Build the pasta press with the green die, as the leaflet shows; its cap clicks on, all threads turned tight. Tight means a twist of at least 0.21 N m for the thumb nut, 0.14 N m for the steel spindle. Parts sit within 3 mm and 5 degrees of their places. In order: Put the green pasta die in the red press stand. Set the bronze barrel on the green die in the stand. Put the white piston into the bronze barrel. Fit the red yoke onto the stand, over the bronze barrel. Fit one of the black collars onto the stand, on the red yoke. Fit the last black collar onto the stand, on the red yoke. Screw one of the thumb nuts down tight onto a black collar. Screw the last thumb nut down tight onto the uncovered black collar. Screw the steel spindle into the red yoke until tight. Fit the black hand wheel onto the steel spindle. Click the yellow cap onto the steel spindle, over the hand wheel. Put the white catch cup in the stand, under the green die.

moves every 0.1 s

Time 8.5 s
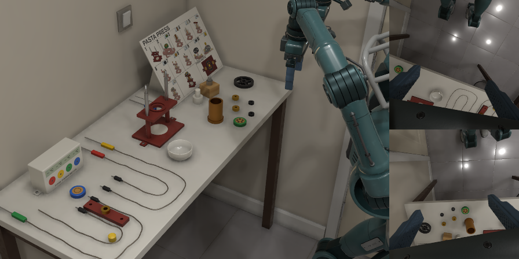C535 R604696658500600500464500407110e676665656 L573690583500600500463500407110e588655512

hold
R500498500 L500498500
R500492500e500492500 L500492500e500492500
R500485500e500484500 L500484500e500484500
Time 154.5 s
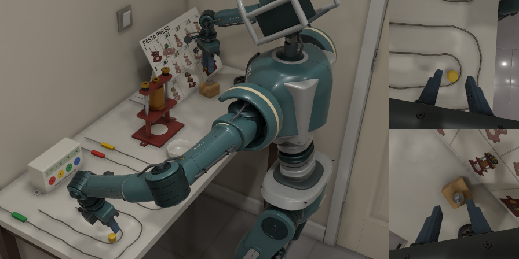C535 R517764732500600500455500589041e586692711 L441780525523594525575500434040e487697476

R505505509
R502502503500498500500
hold
hold
R500512500
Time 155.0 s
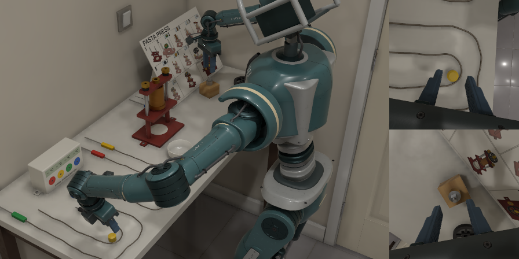C535 R518765734500600500452500588041e587692711 L441780525523594525575500434040e487697476

R501524501500501500500
R501531501
R500529501
R500527500
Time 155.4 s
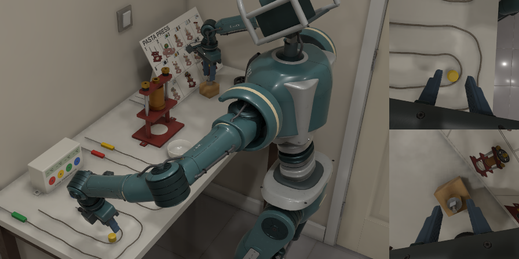C535 R518776734500600500453500588041e585697711 L441780525523594525575500434040e487697476

R500523500501500500475
R500514500
hold
R500500500
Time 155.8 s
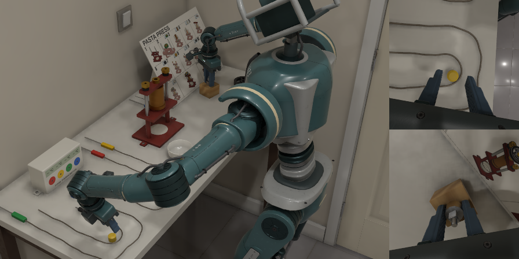C535 R518782734500600500453500588028e584699711 L441780525523594525575500434040e487697476

R500498500
R500488500
R499475500
R499464499
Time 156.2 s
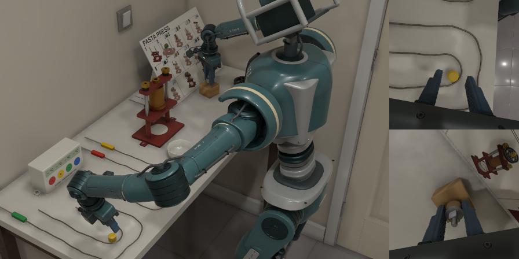C535 R518777734500600500453500588027e585698711 L441780525523594525575500434040e487697476

R498460497500497500500
R493464490500489500500
R486470481500480500500e494486499
R481471473500473499500e488486498
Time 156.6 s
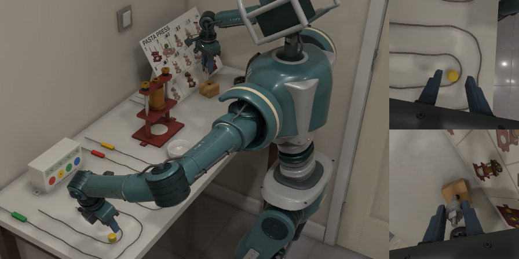C535 R516764732500600501444499583027e586692711 L441780525523594525575500434040e487698476

R478469469500469499500e486486497
R477468468500468500500e485486496
R477468468499467500500
R477468468499467500500
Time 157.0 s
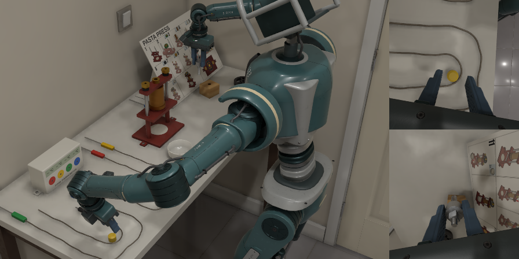C535 R507751719500600501414499550027e580686710 L441780525523594525575500434040e487698476

R476467467500467500500
R477467467500467500500
R477467467500467500500
R477468468500467499500
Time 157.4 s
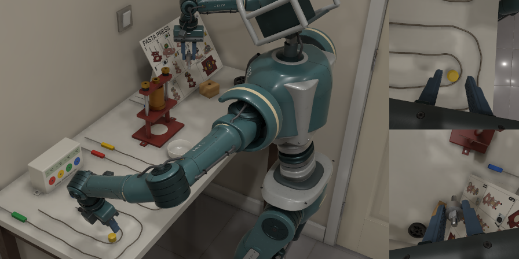C535 R496736703499600500400499498027e571681707 L441780525523594525575500434040e487698476

R477468468500467499500
R477468468499467500500
R477469467499467500500
R476473466500467500500e473486481
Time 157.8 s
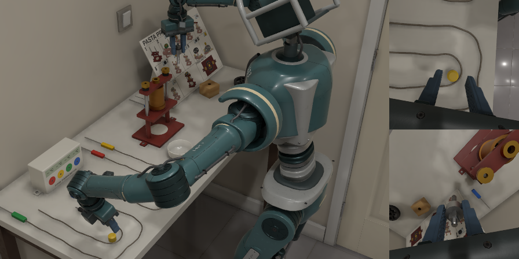C535 R486723690499600499413499452027e560676701 L441780525523594525575500434040e487698476

R475478465500467500500e471488479
R473486462500467500500e470493477
R472495461500468500500e469498475
R473504462500469500500
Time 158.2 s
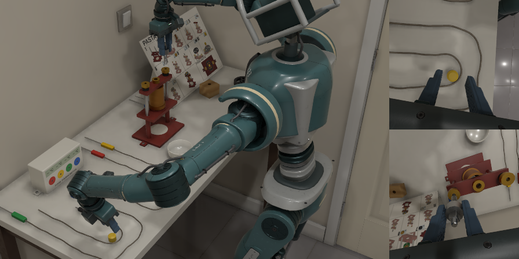C535 R475716674499600499445499417027e547672691 L441780525523594525575500434040e487698476

R476510466499472500500
R484515477499481500500
R492517489500491500500 L500500500
R498511498
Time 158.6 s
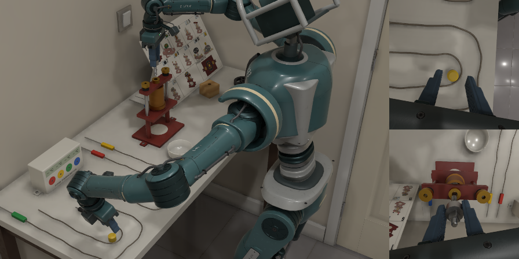C535 R467722664500600499471499404027e539675684 L441780525523594525575500434040e487698476

R500504500
hold
hold
R500502500
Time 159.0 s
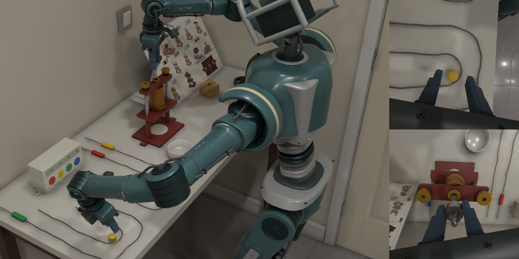C535 R467723664500600499471499404027e539676684 L441780525523594525575500434040e487698476

R500505500
R500508500
R500508500500504500500
R500506500500522500500
